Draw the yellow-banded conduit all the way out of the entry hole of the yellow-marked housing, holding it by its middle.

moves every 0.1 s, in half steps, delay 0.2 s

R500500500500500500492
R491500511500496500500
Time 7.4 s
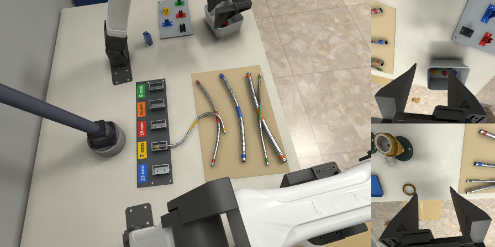C565 R543634262498600500478500598075 L511638407498600499478500598075

R476500528500490500492
R454502554500482500500
R436502577500474498492
R426502590500468498500
R423500592502466498492
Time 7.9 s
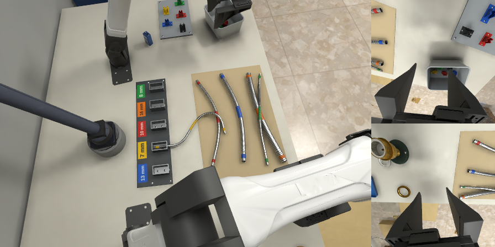C565 R537635270497600499470500595051 L511638407498600499478500598075

R425502590502466498500
R424506588500466498492
R426510590500466498500
R427512592500468498500
R425518596500466498500
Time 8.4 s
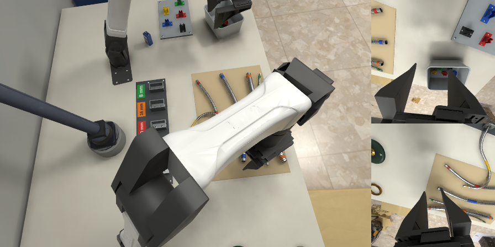C565 R519636293499600499444500583035 L511638407498600499478500598075

R423524592500466500500
R425530590500466500500
R428536588500466500500
R438542577500470500500
R454544554498478500500
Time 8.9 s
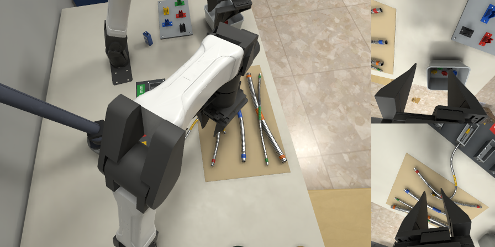C565 R500642317500600500423499564035 L511638407498600499478500598075

R470534530500484500500
R487520515500492500500
R496506504
hold
R502504500498500500492
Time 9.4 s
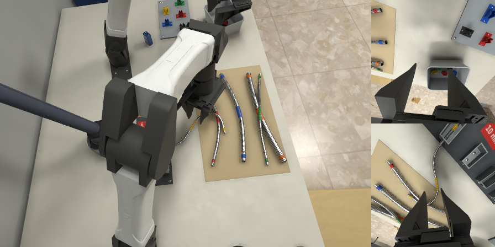C565 R492649327500600500414500552035 L511638407498600499478500598075

R498514506498502500500
R493530517500506500500
R491546517500508498500
R493554511500508498500
R496550502498506500500
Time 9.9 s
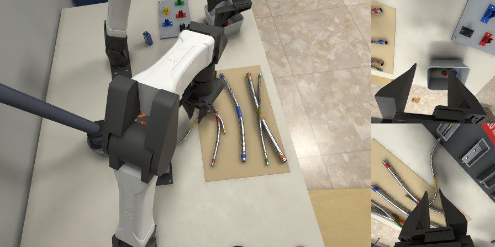C565 R492653329500600501416500554027 L511638407498600499478500598075

R498538500498504500473
R496522500
R494512500
R488510505503500508500
hold
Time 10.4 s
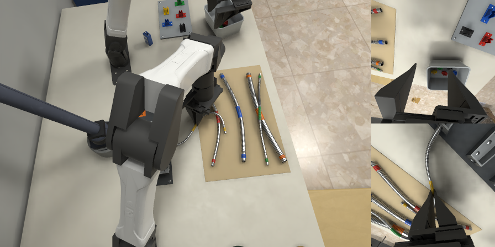C565 R492660329503600499418503557005 L511638407498600499478500598075

hold
R493500509502502506500
R501488510502504506500
R517476513502504506500
R537472515502506504500
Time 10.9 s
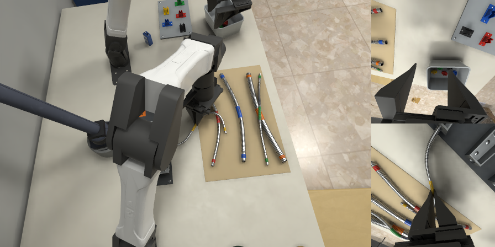C565 R493659329502600499418503558005 L511638407498600499478500598075

R555474512502510502500
R559482510502510502500
R561492507500508502500
R561502507500508502500
R561512505500508502500
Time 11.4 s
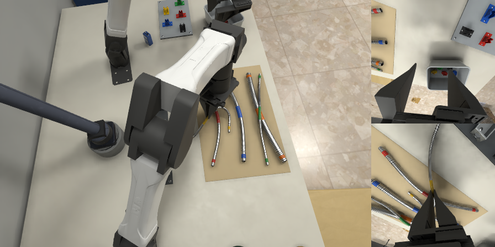C565 R502654331501600500422500562005 L511638407498600499478500598075

R556522504498508500500
R540528503498506500500
R524528502498506500500
R514518499
hold
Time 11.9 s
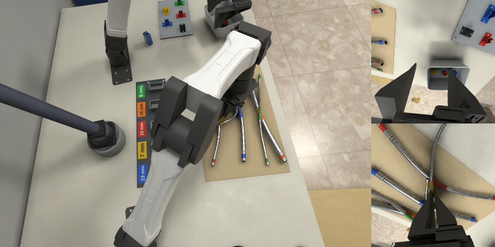C565 R515657333500600501425500567005 L511638407498600499478500598075

hold
hold
R508506499500500498519
hold
R508506497
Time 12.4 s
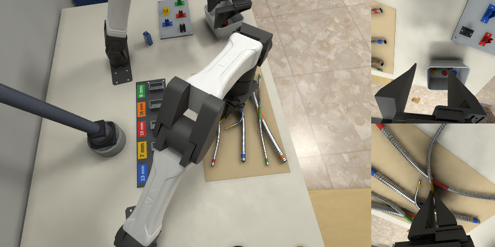C565 R516659333499600500426499568007 L511638407498600499478500598075

hold
R506502496
R506486496
R506468496498500500528
R509444491
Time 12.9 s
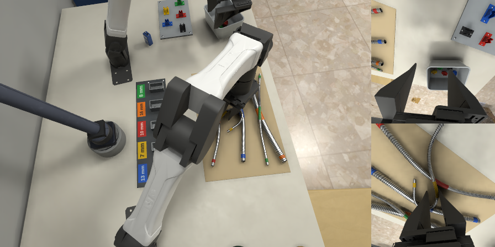C565 R516658333500600500426499567024 L511638407498600499478500598075

R513430485500500498540
R514428475500500498525
R514428467
R513438465
R498450452
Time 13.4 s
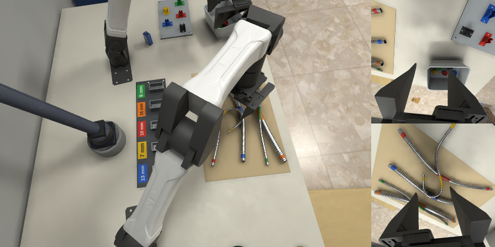C565 R519645331501600502426499568075 L511638407498600499478500598075

R484468451
hold
hold
hold
hold
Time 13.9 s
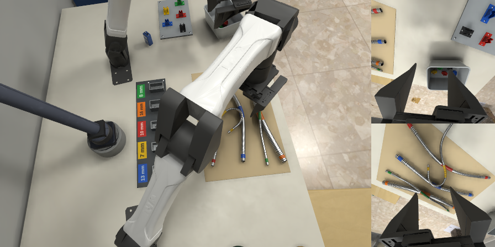C565 R524638330506600508426499567075 L511638407498600499478500598075

hold
hold
hold
hold
hold
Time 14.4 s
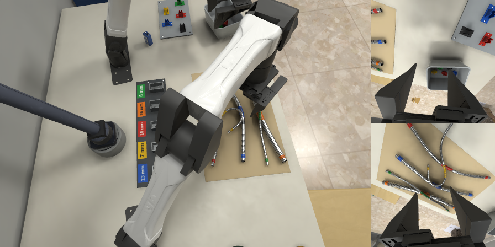C565 R524638330506600508426499567075 L511638407498600499478500598075

hold
hold
hold
hold
hold
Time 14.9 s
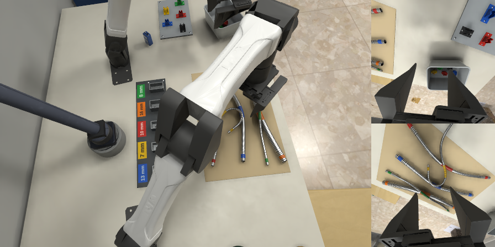C565 R524638330506600508426499567075 L511638407498600499478500598075

done
